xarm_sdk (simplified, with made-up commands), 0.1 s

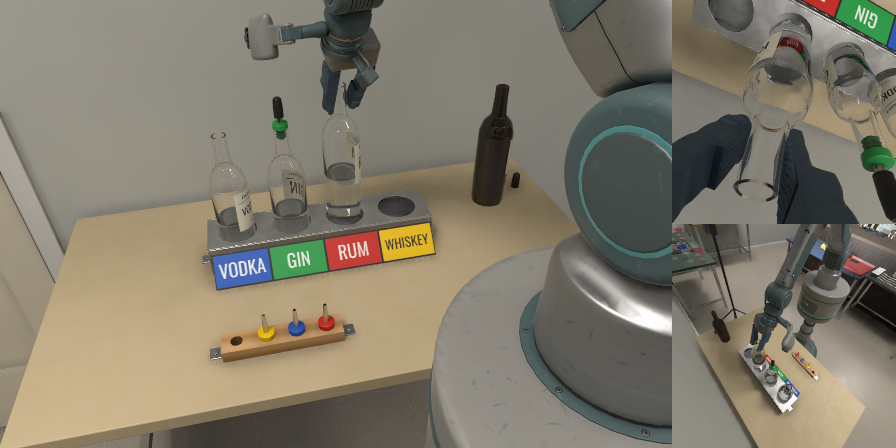R 683 117 314, 43 8 -90, -12 99 3, 28. Base. Camera -203 285 717, 79 -14 -60, -21 -98 -5
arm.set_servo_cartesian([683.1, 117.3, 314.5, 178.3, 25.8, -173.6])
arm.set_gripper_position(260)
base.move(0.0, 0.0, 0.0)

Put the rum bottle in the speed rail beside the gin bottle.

arm.set_servo_cartesian([682.7, 117.2, 298.0, 178.4, 25.8, -173.7])
arm.set_gripper_position(0)
base.move(0.1, -0.1, 0.0)
